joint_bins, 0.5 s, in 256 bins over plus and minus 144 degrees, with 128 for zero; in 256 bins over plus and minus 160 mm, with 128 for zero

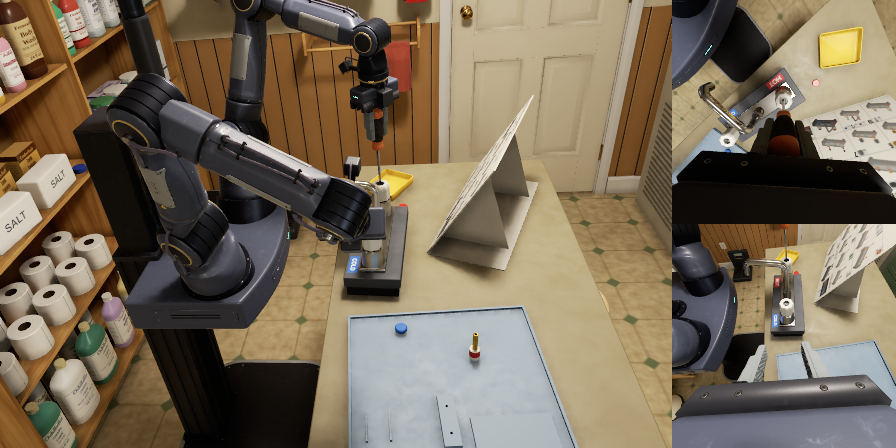R joints 22 10 1 98 23 83 63, 391 -250 284, -1 71 -71, 100 1 0, 48. L joints -25 15 -4 96 -18 78 -19, 413 145 293, 0 0 -100, 70 71 0, 29. Torso joints 574. Base. Camera 488 -1055 867, -13 81 -57, 99 10 -10

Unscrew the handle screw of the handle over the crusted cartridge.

128 128 128 128 128 128 128 112 123 128 122 128 130 127 182 0 128 128 128 128
